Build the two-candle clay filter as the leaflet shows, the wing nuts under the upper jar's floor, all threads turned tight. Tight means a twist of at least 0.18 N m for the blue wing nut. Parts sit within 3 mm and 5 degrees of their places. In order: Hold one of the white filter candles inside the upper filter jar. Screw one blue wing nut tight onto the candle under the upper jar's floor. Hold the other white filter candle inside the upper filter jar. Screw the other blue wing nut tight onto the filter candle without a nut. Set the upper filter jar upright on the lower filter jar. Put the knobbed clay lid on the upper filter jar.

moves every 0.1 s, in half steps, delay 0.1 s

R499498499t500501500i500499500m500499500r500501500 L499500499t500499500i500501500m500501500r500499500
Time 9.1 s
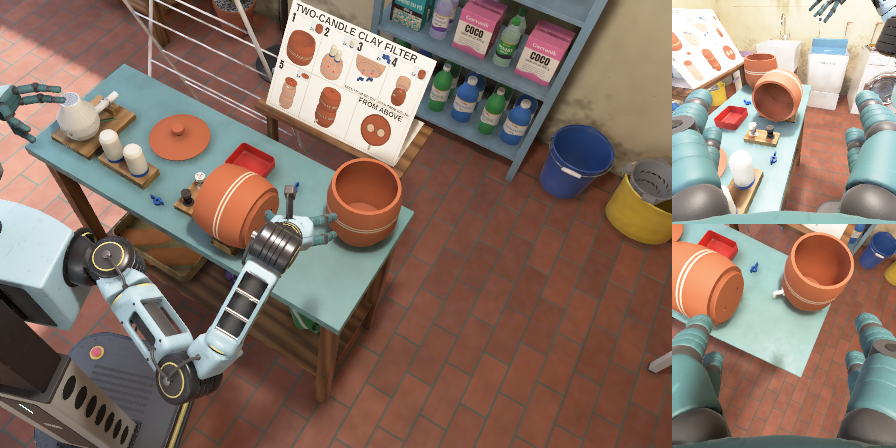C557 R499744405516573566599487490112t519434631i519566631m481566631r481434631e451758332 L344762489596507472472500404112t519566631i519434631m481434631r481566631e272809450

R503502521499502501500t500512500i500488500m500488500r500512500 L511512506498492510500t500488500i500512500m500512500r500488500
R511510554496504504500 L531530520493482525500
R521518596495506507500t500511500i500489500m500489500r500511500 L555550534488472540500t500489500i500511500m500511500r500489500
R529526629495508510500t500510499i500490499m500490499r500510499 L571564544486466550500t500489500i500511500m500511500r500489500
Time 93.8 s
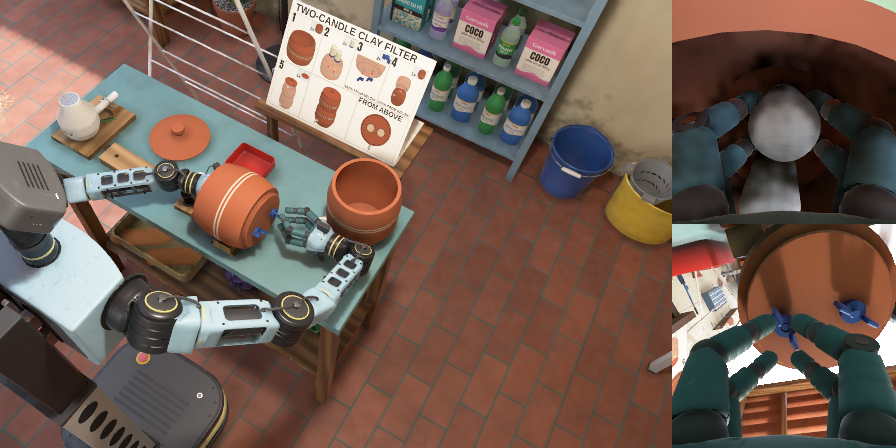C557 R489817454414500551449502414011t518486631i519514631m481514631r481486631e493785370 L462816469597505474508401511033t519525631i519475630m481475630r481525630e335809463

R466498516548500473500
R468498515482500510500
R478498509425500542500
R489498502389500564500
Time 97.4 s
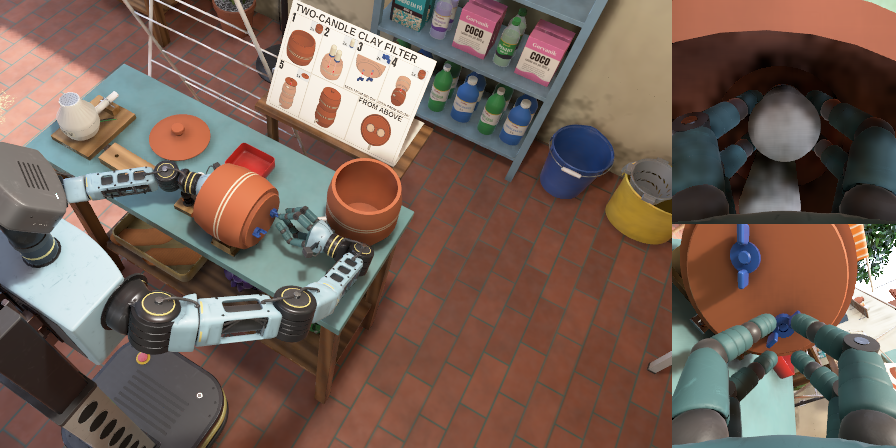C557 R488817454414500552512403521011t519486631i519514631m481514631r481486631e495780371 L462816469597505474508401511033t519525631i519475630m481475630r481525630e335809463

R499498499635500420500
R497498500636500422500
R497498500636500422500e496512504
R497498500638500420500
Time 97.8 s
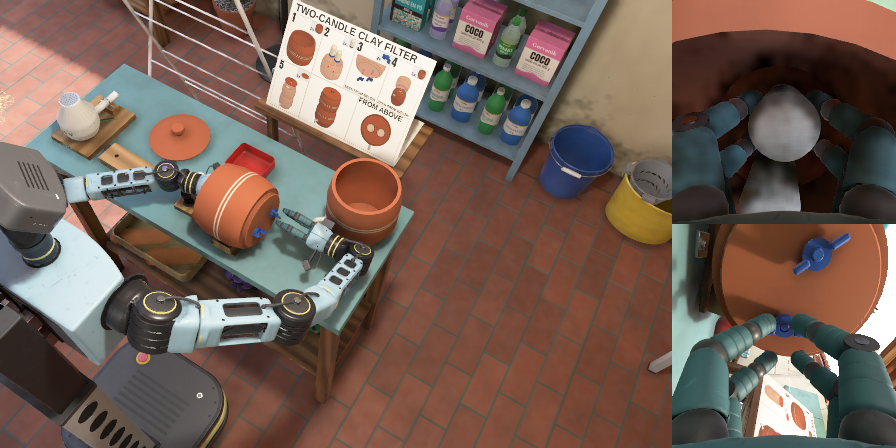C557 R488816454414500551470419450011t519486631i519514631m481514631r481486631e494783370 L462816469597505474508401511033t519525631i519475630m481475630r481525630e335809463

R497498500636500419500
R497498500636500419500
R499496499636500419500
R494498500629500425500
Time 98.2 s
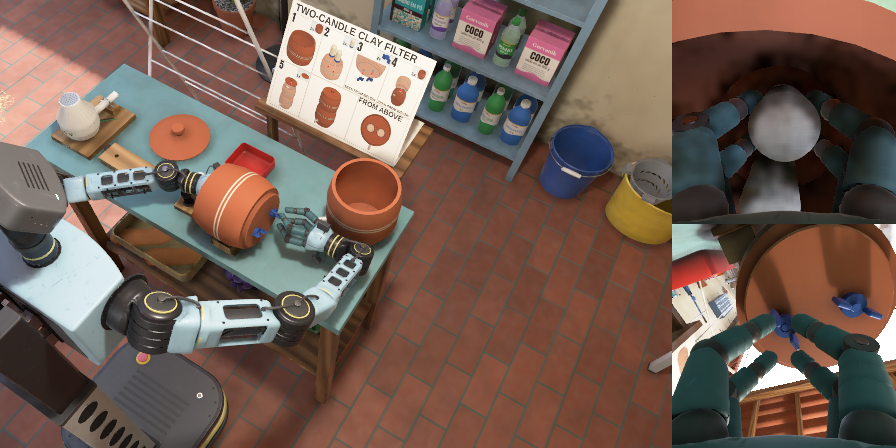C557 R488816454414500551449492414011t519486631i519514631m481514631r481486631e494784370 L462816469597505474508401511033t519525631i519475630m481475630r481525630e335809463

R480498507595500445500
R466498516548500473500
R468498515482500510500
R478498509425500542500e504488507
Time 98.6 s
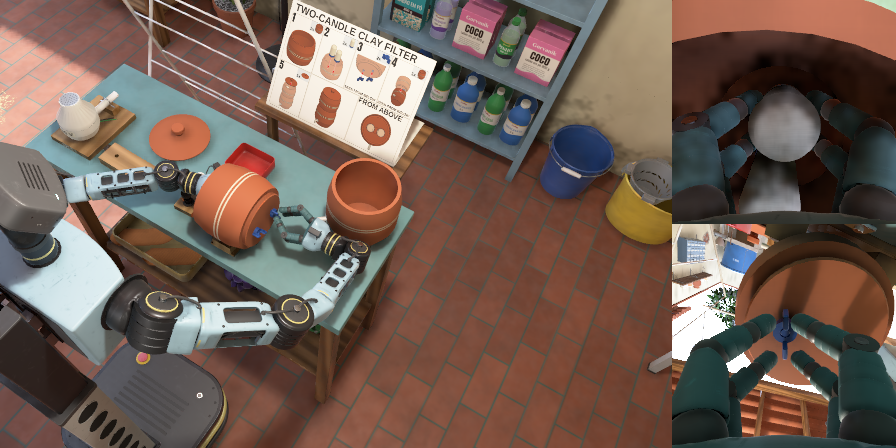C557 R485816456414500551452532419011t519486631i519514631m481514631r481486631e493786369 L462816469597505474508401511033t519525631i519476630m481475630r481525630e335809463

R489498502389500564500
R494498500372500573500
R496498498365500577500
R496498498364500578500
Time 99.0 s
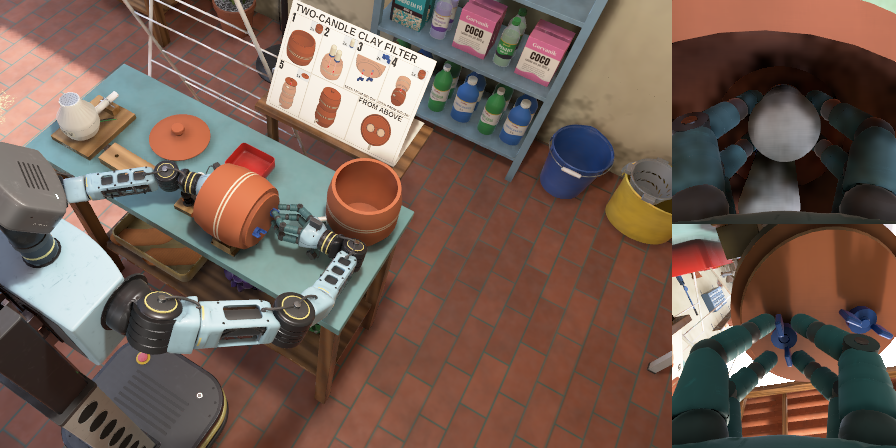C557 R484817456414500551453460421011t519486631i519514631m481514631r481486631e494783370 L462816469597505475508401511033t519525630i519475630m481475630r481525630e335809463

R496498498364500578500
R496498498364500578500
R496498498364500578500
R496496498364500578500e505482514
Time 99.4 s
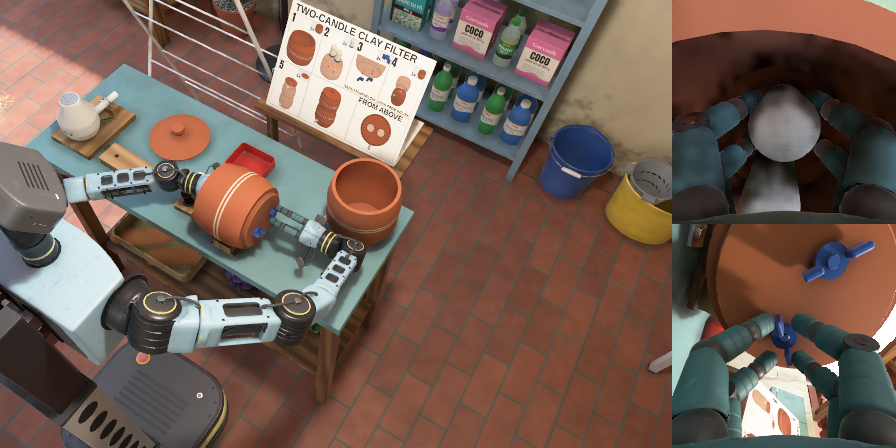C557 R484817456414500551485404475012t519486631i519514631m481514631r481486631e495782370 L462816469597505475508401511033t519525631i519475630m481475630r481525630e335809463

R496496498364500578500
R497496500364500578500t500501500
R497498500364502578500
R497498500364502578500
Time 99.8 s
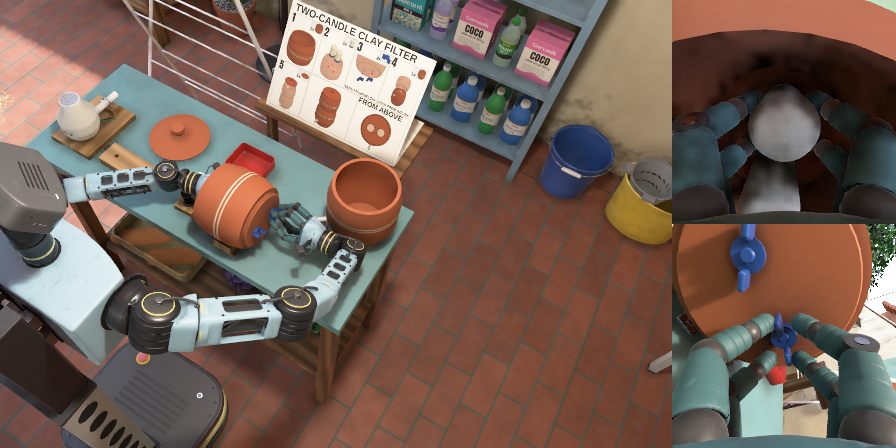C557 R484816456414500551527416546012t519485631i519514631m481514631r481486631e495779371 L462816469597505474508401511033t519525631i519475630m481475630r481525630e335809463

R497498500364500578500
R500496497369500576500
R513496488405500555500
R528498480453500528500
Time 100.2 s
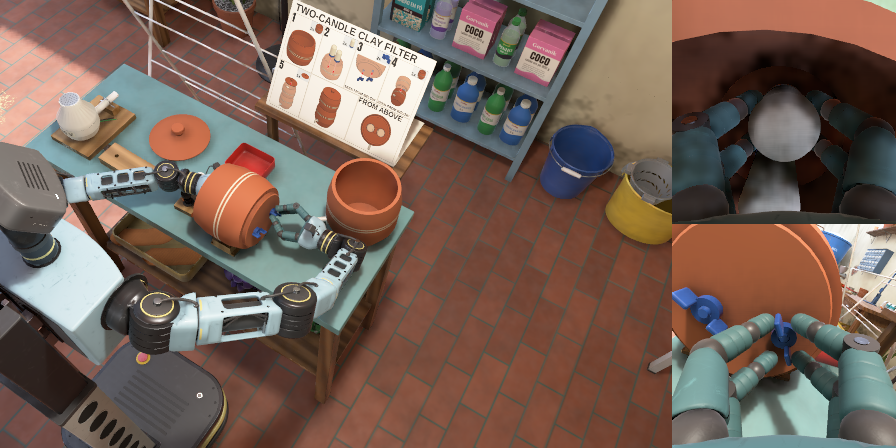C557 R484816456414500551550480584012t519485631i519514631m481514631r481486631e496777372 L462816469597505475508401511033t519525631i519475630m481475630r481525630e335809463

R527498482519500488500
R516498488575500458500t500502500e494506502
R505498493611500436500t500501500e497508500
R499500496628500427500t500499500e496510501
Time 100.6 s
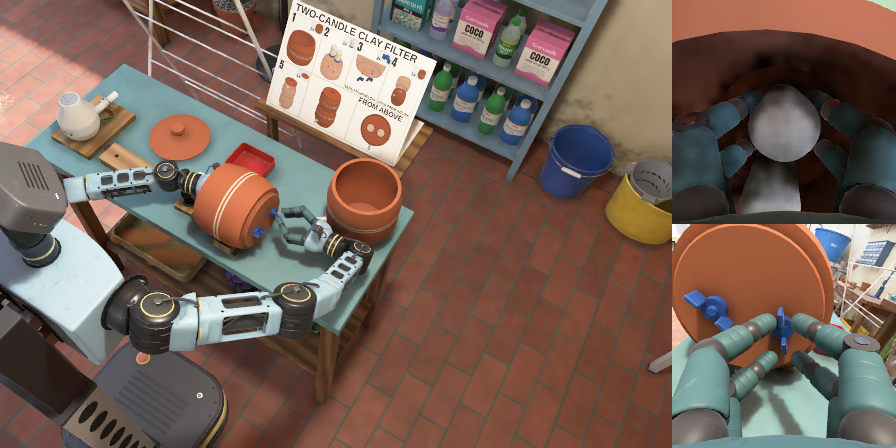C557 R488816454414500551545454576010t519487631i519514631m481514631r481486631e496778372 L462816469597505474508401511033t519525631i519476630m481475630r481525630e335809463

R497500497634500421500t500499500 Lt500481494i500532485r500467484
R496498498635500420500
R496500498635500420500
R497498500636500422500
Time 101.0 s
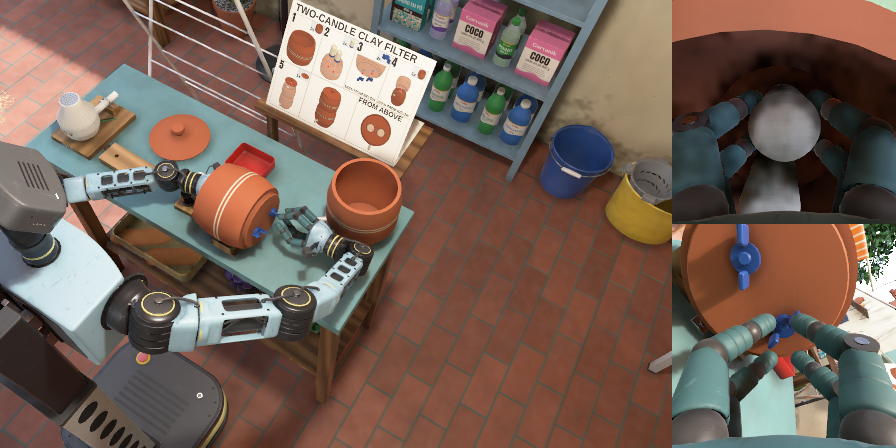C557 R488816454414500551512403521011t519486631i519514631m481514631r481486631e495779371 L462816469597505474508401511033t519525630i519475630m481475630r481525630e335809463

R499500499636500422500
R497498500638500420500
R497498500636500419500
R497498500635500420500
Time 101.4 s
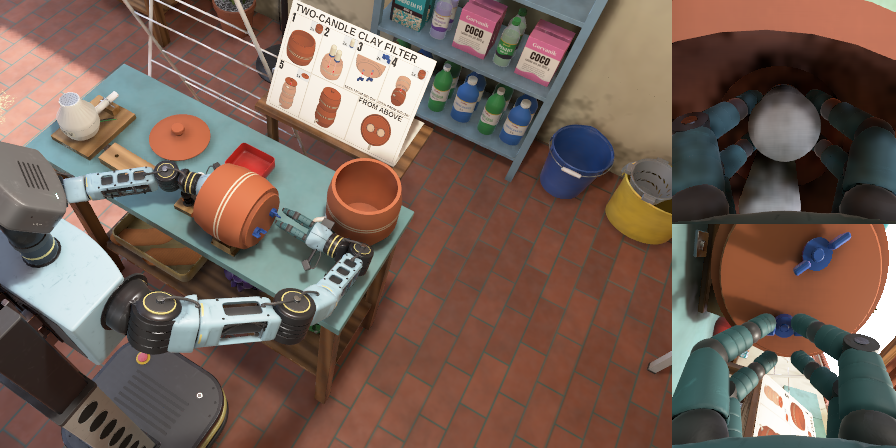C557 R488817454414500551470419450011t519486631i519514631m481514631r481486631e494782370 L462816469597505474508401511033t519525630i519475630m481475630r481525630e335809463

R499498499635500420500e497508503
R499498499636500422500
R499498499638500420500
R494498500631500424500
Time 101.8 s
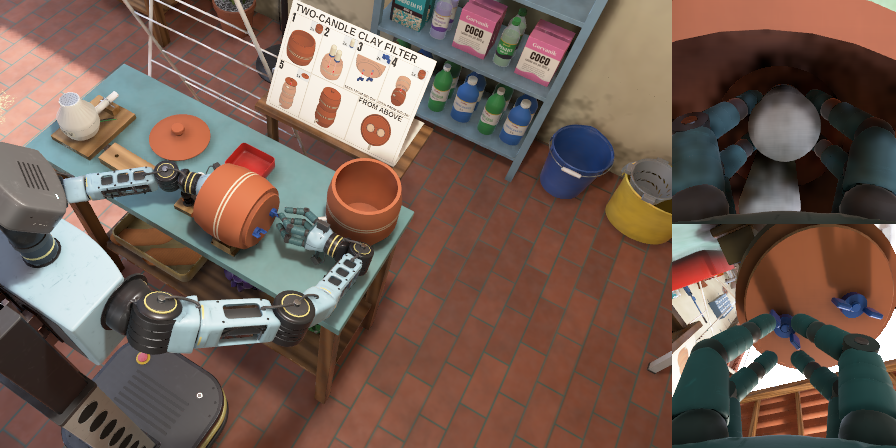C557 R488816454414500551449491414011t519486631i519514631m481514631r481486631e494784370 L462816469597505474508401511033t519525630i519475630m481475630r481525630e335809463

R480498507595500445500
R466496516554500468500
R468498515
hold
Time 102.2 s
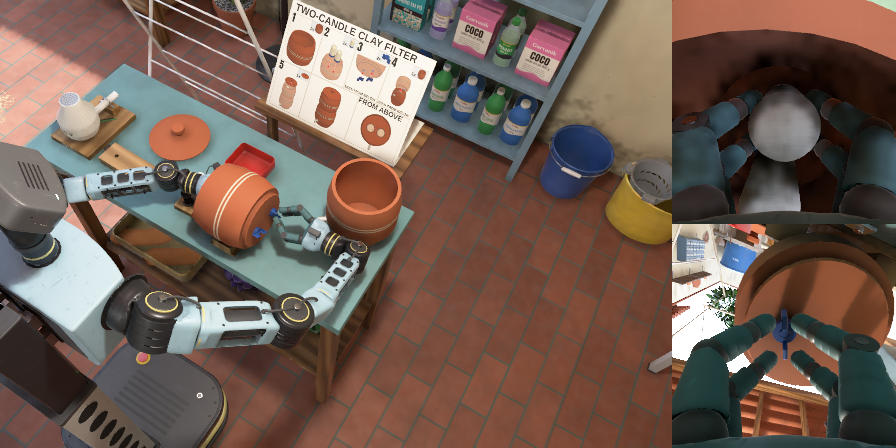C557 R485816456414500551453538421011t519486631i519514631m481514631r481486631e493785369 L462816469597505474508401511033t519525630i519475630m481475630r481525630e335809463

R490498504
R494498500
hold
hold
R496498498459500523500
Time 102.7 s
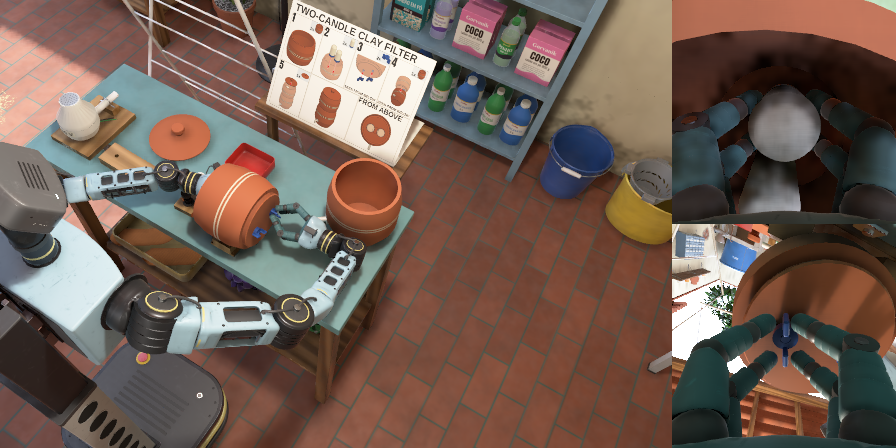C557 R484816457414500551453539421011t519486631i519514631m481514631r481486631e493785369 L462816469597505474508401511033t519525630i519475630m481475630r481525630e335809463

R496498498416500548500
R496498498384500568500
R499498499371500575500
R499498499366500579500e503482513
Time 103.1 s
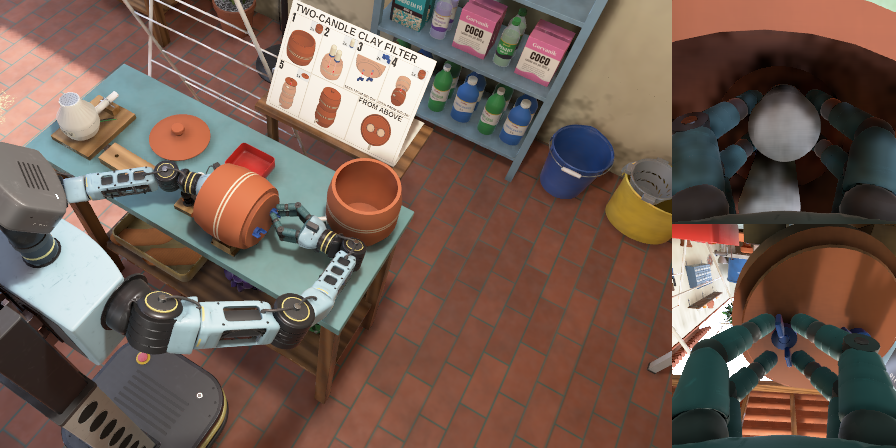C557 R484816457414500551449491414012t519486631i519514631m481514631r481486631e494784369 L462816469597505475508401511033t519525630i519475630m481475630r481525630e335809463

R497498497364500578500
R496498498364500578500
R496498498364500578500
R496498498364500578500t500501499
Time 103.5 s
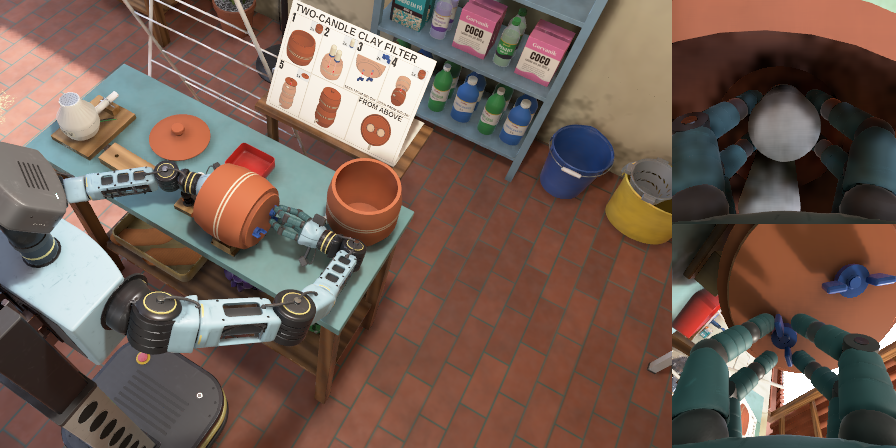C557 R484817457414500551470419450012t519485631i519514631m481515631r481486631e495781370 L462816469597505475508401511033t519525630i519475630m481475630r481525630e335809463

R496498498364500578500
R496496498364500578500
R497496497364500578500
R499496499364500578500t500501500e502482514
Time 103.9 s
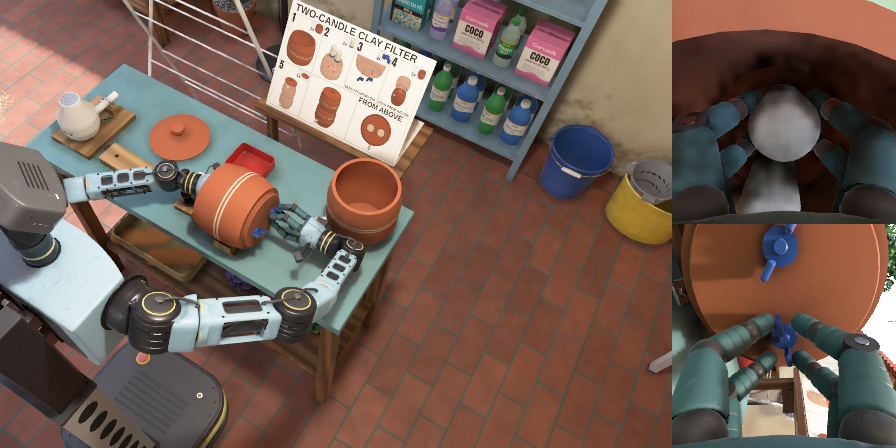C557 R483816457414500551512403521012t519485631i519514631m481515631r481486631e495779371 L462816469597505475508401511033t519525630i519475630m481475630r481525630e335809463

R497498500364500578500
R497496500364500578500
R500496497371502575500t500502500m500498499
R513498488405502555500
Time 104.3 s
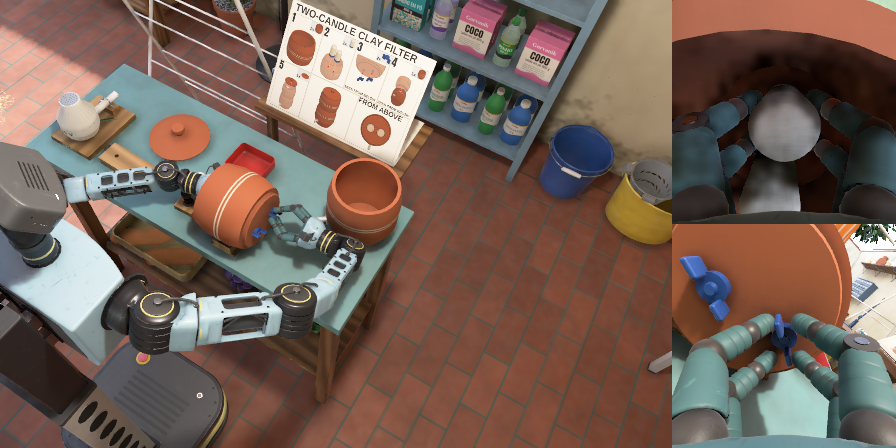C557 R484816457414500551545455577012t519486631i519514631m481515631r481486631e496776372 L462816469597505474508401511033t519525630i519475630m481475630r481525630e335809463

R528498480453500528500
R527498482518500490500
R516498488573500456500m500499500
R505498493611500436500t500499500m500501500
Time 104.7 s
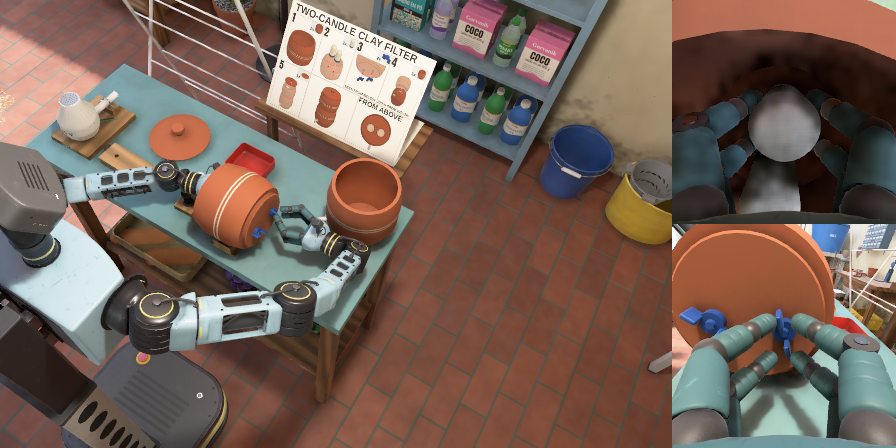C557 R487816454414500551550478584010t519487631i519514631m481513630r481486631e496777372 L462816469597505474508401511033t519525630i519475630m481475630r481525630e335809463

R499500496628500427500t500499500e496512501
R497500497634500421500
R497500500635500420500
R497498500635500420500
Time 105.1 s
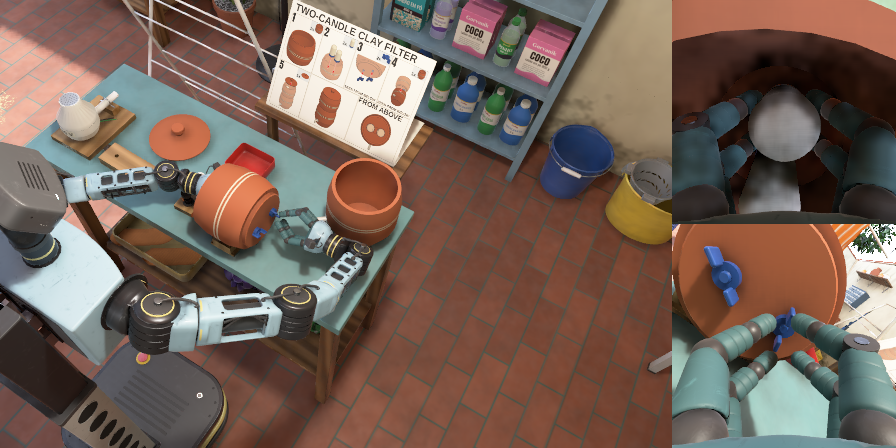C557 R488816454414500552528416546011t519486631i519514631m481514631r481486631e495779371 L462816469597505474508401511033t519525630i519475630m481475630r481525630e335809463

R497498500635500420500
R497498500638500420500
R499498499638500420500
R497500497636500419500
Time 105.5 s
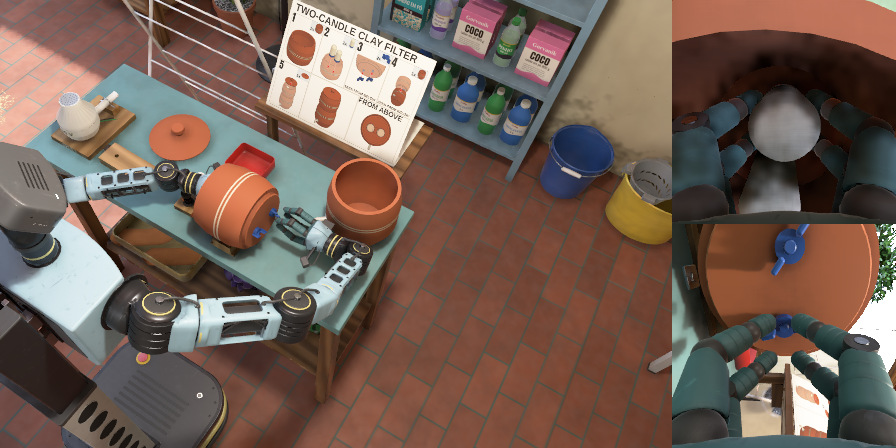C557 R488816454414500552485404475011t519486631i519514631m481514631r481486631e495781370 L462816469597505474508401511033t519525630i519475630m481475630r481525630e335809463

R497498500635500420500e494510500
R497498500635500420500
R497498500635500420500
R497498500635500420500
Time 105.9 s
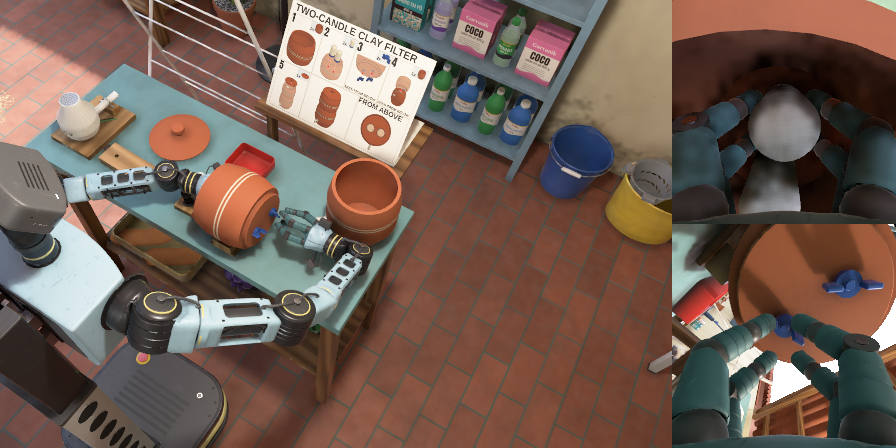C557 R488816454414500551453460421011t519486631i519514631m481514631r481486631e494783370 L462816469597505474508401511033t519525630i519475630m481475630r481525630e335809463

R494498500631500424500
R480498507595500445500 Li501532486m501532485r501467484
R468498515550500472500
R468498515484500509500e501494504
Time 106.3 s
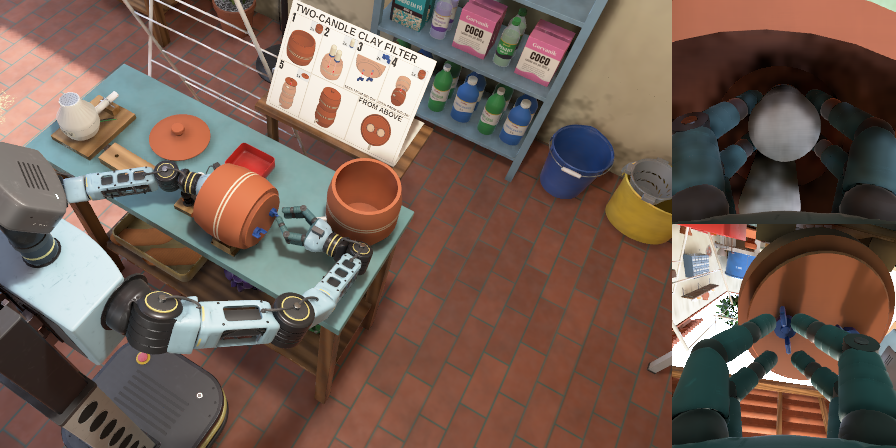C557 R487817455414500551451532419011t519486631i519514631m481514631r481486631e493785369 L462816469597505474508401511033t519525630i519475630m481475630r481525630e335809463

R478498509430500541500
R490498504392500562500
R494498500377500572500
R496498498371500575500
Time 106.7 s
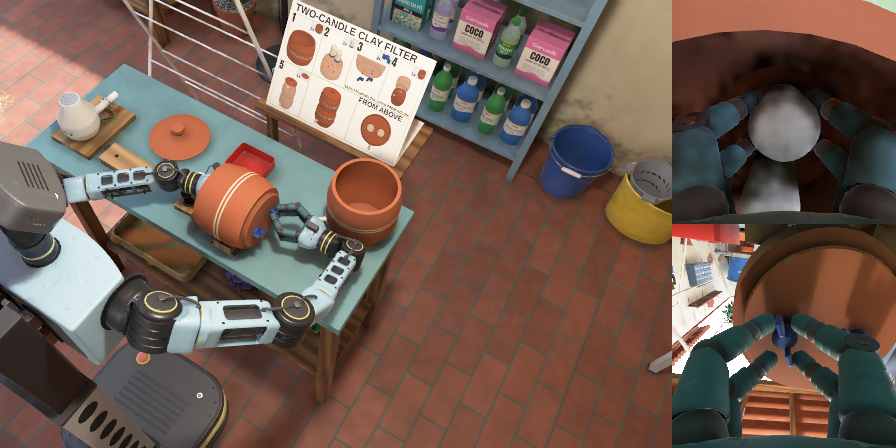C557 R484817457414500551449492414011t519486631i519514631m481515631r481486631e494783370 L462816469597505475508401511033t519525630i519475630m481475630r481525630e335809462

R496498498369500576500m500499501
R496496498369500576500
R496498498369500576500
R496498498369500576500m500498500e505482512
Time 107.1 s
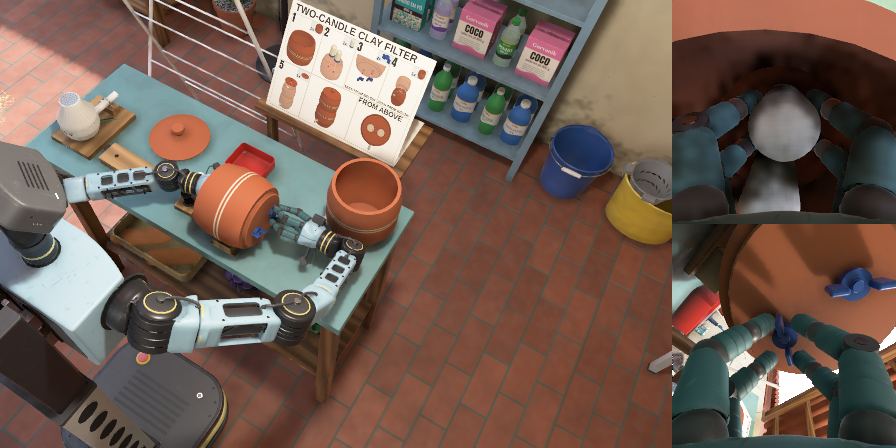C557 R483817457414500551468422447012t519486631i519514631m481515632r481486631e495781370 L462816469597505475508401511033t519525630i519475630m481475630r481525630e335809462

R496498498369500576500
R496496498369500576500m500498499
R496496498374500572500m500498499
R496496498408500553500
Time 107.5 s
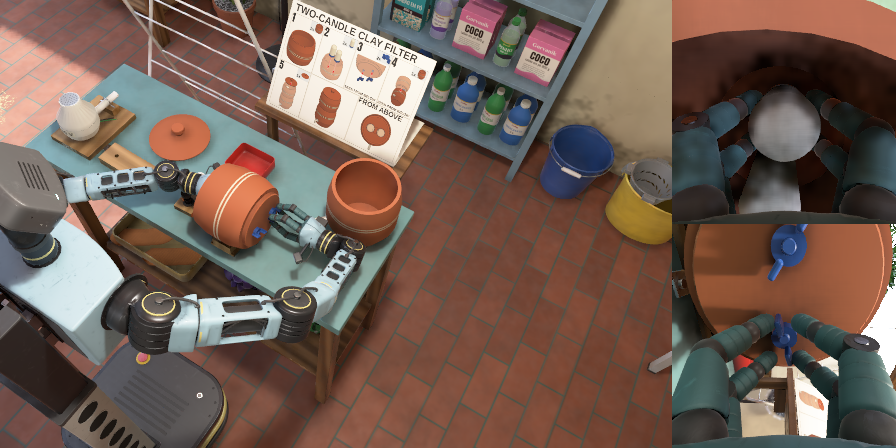C557 R483816457414500552508401513012t519485631i519514631m481515632r481486631e496779371 L462816469597505475508401511033t519525630i519475630m481475630r481525630e335809463

R496498498447500531500m500498499
Rt500501499
hold
hold
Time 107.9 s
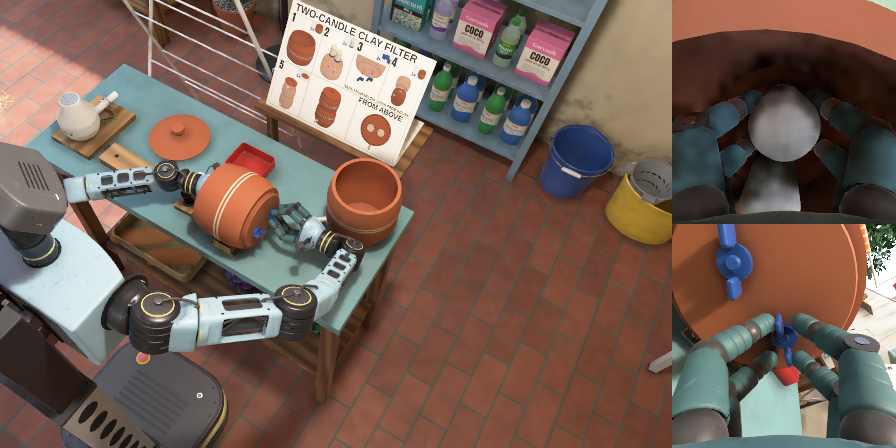C557 R483816457414500552526413542012t519486631i519514631m481514631r481486631e496778371 L462816469597505474508401511033t519525630i519475630m481475630r481525630e335809463

Rt500501500
R499498499496500501500t500499500i500495500r500505500
R499498499478500511500m500499500
R497498500455500527500r500505500 Li501532486m501532485r501467484
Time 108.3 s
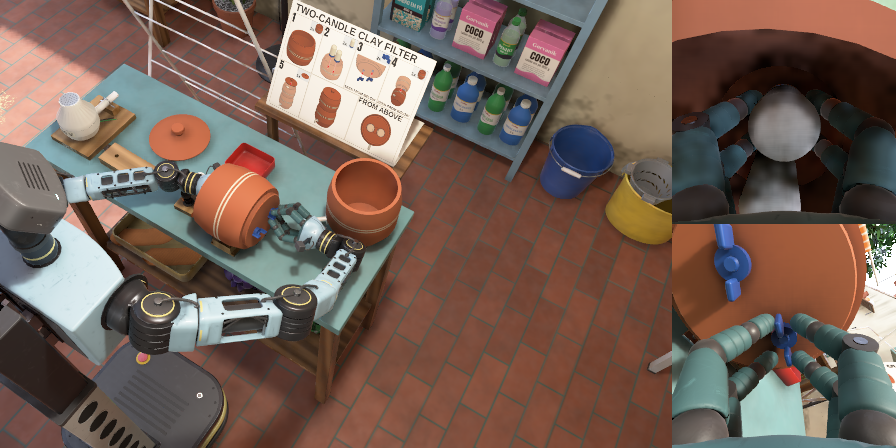C557 R483816457414500552527415545010t519485631i519511631m481514631r481489631e496778371 L462816469597505474508401511033t519525630i519475630m481475630r481525630e335809463

R496496498421500546500i500495500m500499500r500505500
R496496498396500560500i500495500m500499500r500505500 Li501532486m501532485r501467484
R496496498387500566500i500499499m500497499r500501499e501486516 Li501532486m501532485r501467484
R496498498390500563500t500512495i500484491m500480491r500516491 Li501532486m501532485r501467484
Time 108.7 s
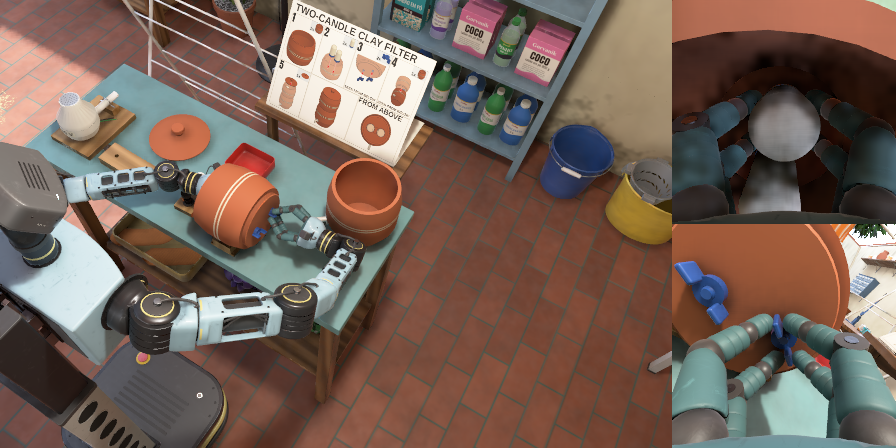C557 R483816457414500551546456577006t519484631i519506631m481515632r481494631e496776372 L462816469597505474508401511033t519525630i519475630m481475630r481525630e335809463

R497498500405500555500t500523489i500470478m500464478r500530478 Li501532486m501532485r501467484
R497498500419500548500t500529483i500463468m500457467r500537467 Li501532486m501532485r501468484
R499498499428500543500t500526484m500460468r500537468 Li501531486m501532485r501468484
R497498497436500536500m500461469 Li501531486m501532485r501468484
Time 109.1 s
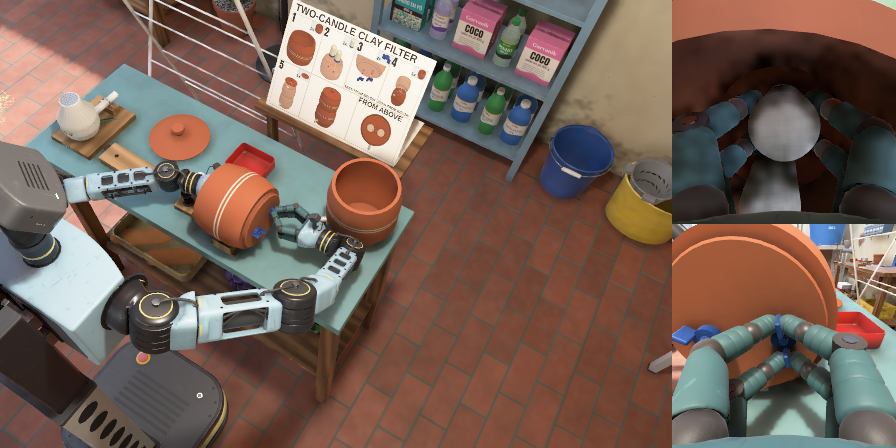C557 R483816457414500551551511585000t518489629i519503629m481510630r481496629e496775374 L462816469597505475508401511033t519524630i519475630m481475630r481525630e335809462

R497498497453500526500t500525485 Li501531486m501532485r501468484
Li501531486m501532485r501468484
Li501531486m501532485r501468484
Li501531486m501532485r501468484
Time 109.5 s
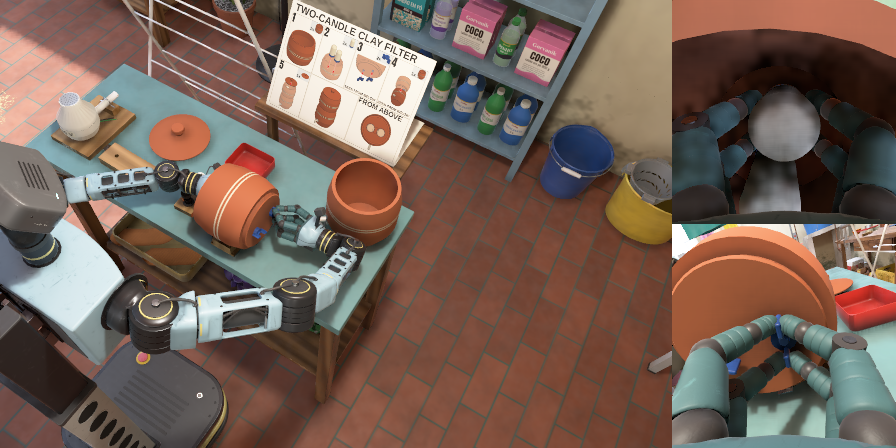C557 R483816457414500551548533581000t518489629i519503629m481511630r481496629e496774374 L462816469597505475508401511033t519524630i519475630m481475630r481525630e335809462

Li501531486m501532485r501468484
Li501531486m501532485r501468484
R499498499501500499500t500519490i500472479m500468479r500529478 Li501532486m501532485r501468484
R497498497510500494500t500507497i500489494m500488494r500511494 Li501532486m501532485r501468484
R497498497519500488500t500499500i500501500m500501500r500499500 Li501532486m501532485r501468484
R497498497519500488500 Li501531486m501532485r501468484
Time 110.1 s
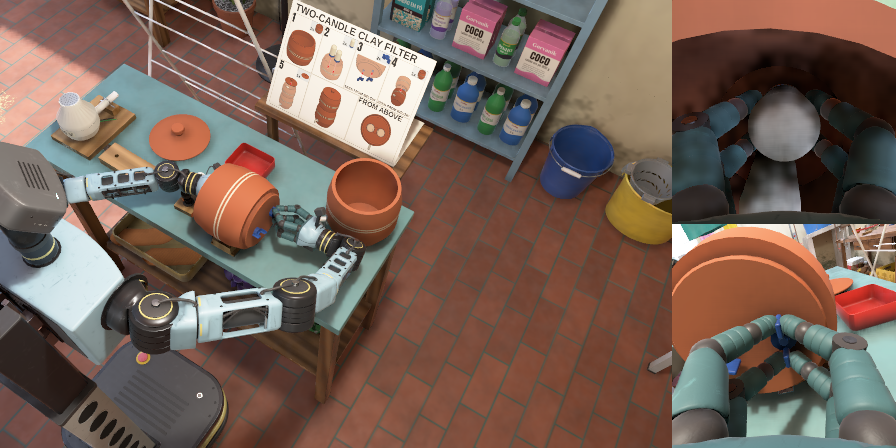C557 R483816457414500551549531582000t518488629i519504629m481511630r481495629e496774374 L462816469597505475508401511033t519524630i519475630m481475630r481525630e335809462

R500498497510500494500 Li501531486m501532485r501468484
R513498488496500504500 Li502532486m501532485r501468484
R527496482488500508500 Li502532486m502532485r501468484
R527498482519500488500i500497499r500503499 Li502532486m502532485r502467484
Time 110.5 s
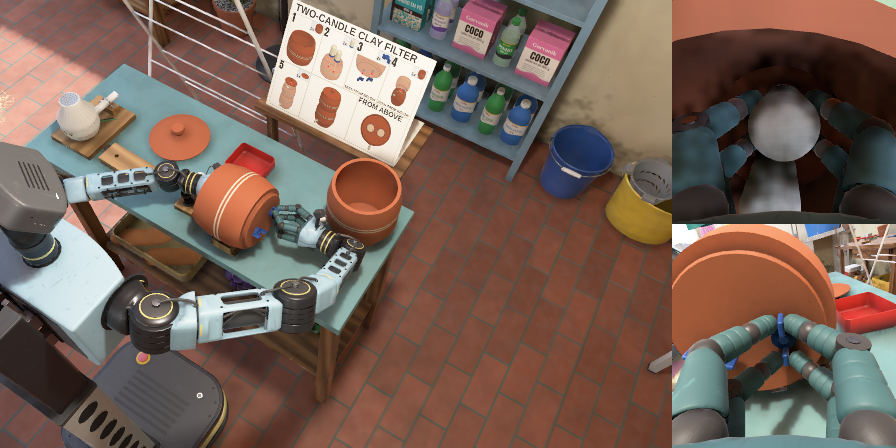C557 R484816456414500551550526583003t518487629i519507630m481512631r481493630e496775374 L462816469597505475508401511033t519524630i519475630m481475630r481525630e335809462

R516498488562500464500i500496499 Li502532486m502532485r502467484
R503498495597500443500t500501501i500505501m500501500r500495501 Li502532486m502532485r502468484
R497498497614500433500t500500501i500508501r500493501e499510501 Li502532486m502532485r502468484
R497498497622500429500t500499502i500509502r500492502 Li502532486m502532485r502468484
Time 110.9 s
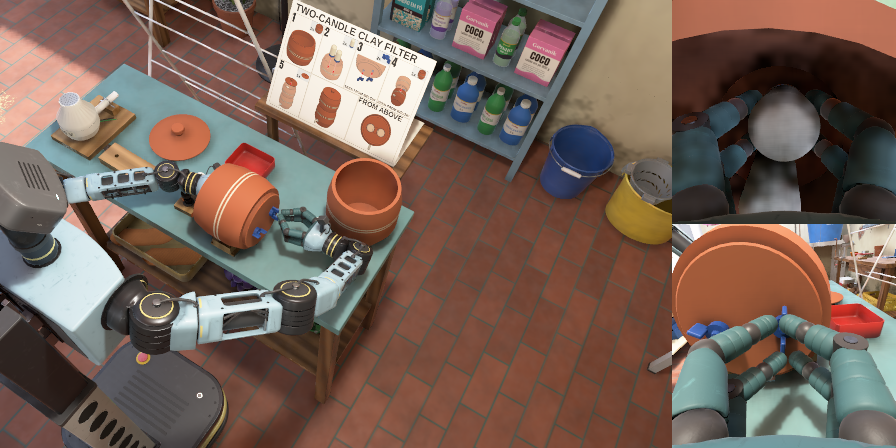C557 R487816454414500551551490585002t518488629i519506629m481512631r481493630e496776373 L462816469597505475508401511033t519524630i519475630m481475630r481525630e335809462

R497498497623500428500m500501500r500495501 Li502532486m502532485r502468484
R497500497623500428500 Li502532486m502532485r502468484
R496498498623500428500t500499500r500498500 Li502532486m502532485r502467484
R496498498623500428500i500501500 Li502532486m502532485r502467484
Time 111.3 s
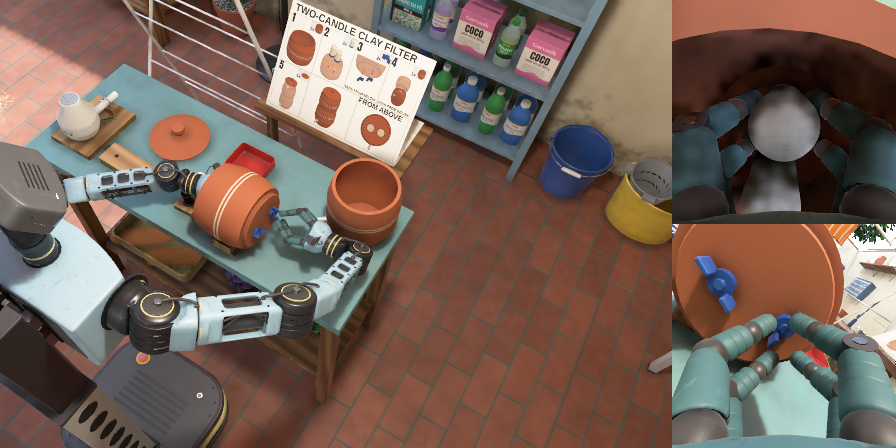C557 R488816454414500551533423555010t518487631i519513631m481513631r481487631e496778372 L462816469597505475508401511033t519524630i519475630m481475630r481525630e335809462

R497498500625500427500i500501500 Li502532486m502532485r502467484
R497498500625500427500 Li502532486m502532485r502468484
R497498500625500427500e496510504 Li502532486m502532485r502468484
R497498500623500428500 Li502532486m502532485r502468484
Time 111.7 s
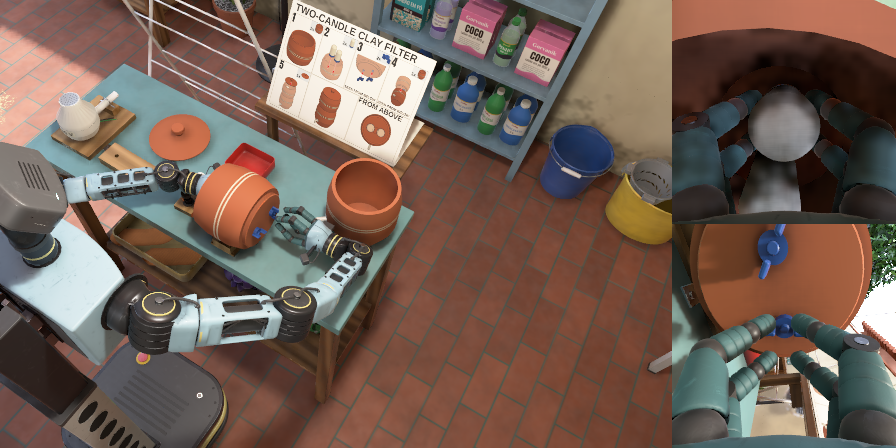C557 R488816454414500551495400492012t518486631i519514631m481513631r481486631e495780371 L462816469597505475508401511033t519524630i519475630m481475630r481525630e335809462

R497498500623500428500 Lt499482495i502532486m502532485r502468485
R497500500623500428500 Li502532486m502532485r502468485
R496498498617500430500 Li502532486m502532485r502468484
R494498500587500450500 Li502532486m502532485r502468484
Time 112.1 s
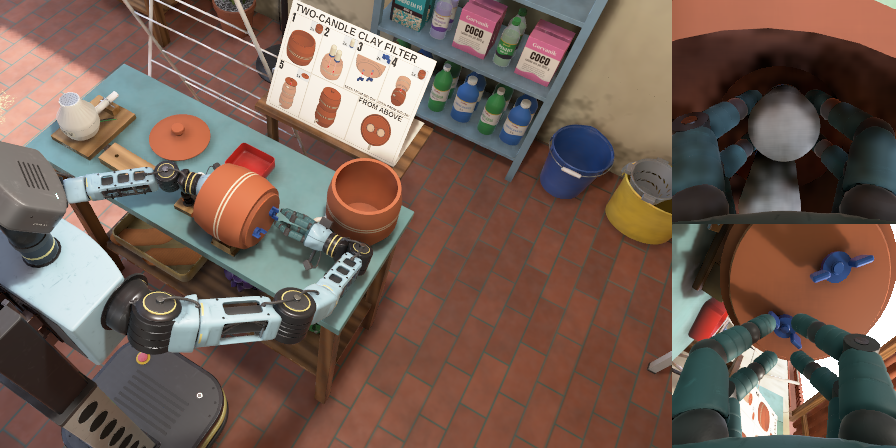C557 R488817454414500551461436434012t518486631i519514631m481513631r481486631e494782371 L462816469597505475508401511033t519524631i519475630m481475630r481525630e335809462

R490498504 Li502531486m502532485r502468484
R478498509521500487500 Li502531487m502532486r502468485
R468498515 Li502531487m502531486r502468485
R471498512 Li502531487m502531486r502469485
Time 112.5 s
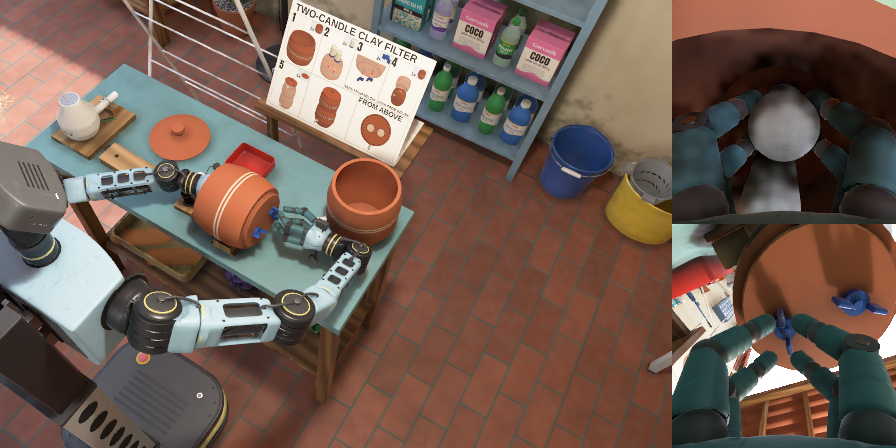C557 R486817455414500551452465419012t518486631i519514631m481513631r481486631e494783370 L462816469597505475508401512033t519524631i519475630m481475630r481525630e335809462

Lt499483495i502531487m502531486r502469486
R490498504 Li502531487m502531486r502469486
Rm500500501 Li502531487m502531486r502469486
Li502531487m502531486r502469486
